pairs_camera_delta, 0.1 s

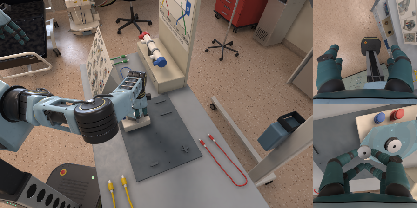R -77 43 898, -1 63 78, -22 -76 61, 22, tips 18 -20 131, 19 19 131, -19 6 126, -19 -7 126. L -692 -311 889, 0 63 78, 99 12 -10, 112, tips 19 66 131, 19 -66 131, -19 -66 131, -19 66 131. Base. Camera 848, 0 -63 -78

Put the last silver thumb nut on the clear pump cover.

R: position x=-1 y=-2 z=+1 rotation rx=-0.1 ry=-3.2 rz=-3.9 grip=-14 thumb thumb_x=+0 thumb_y=+1 thumb_z=+0 index index_x=+0 index_y=-2 index_z=-1 middle middle_x=+0 middle_y=+0 middle_z=+0 ring ring_x=+0 ring_y=+0 ring_z=+0 | L: position x=+0 y=+0 z=+0 rotation rx=+0.0 ry=+0.1 rz=+0.0 | base forward=+0 left=+0 turn_left=+0.0
